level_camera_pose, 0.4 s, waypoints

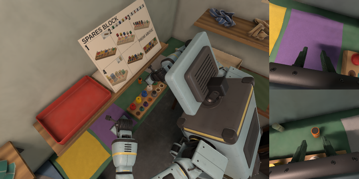R 26 881 648, -52 76 40, 60 -1 80, 44. L -171 885 301, -38 86 33, 63 -1 77, 38. Base. Camera 969, -5 84 54, 100 6 0
R506720412448576540560499580044 L457721325462586533563499577038 B500500500

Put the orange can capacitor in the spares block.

R499725420451579538560499580044
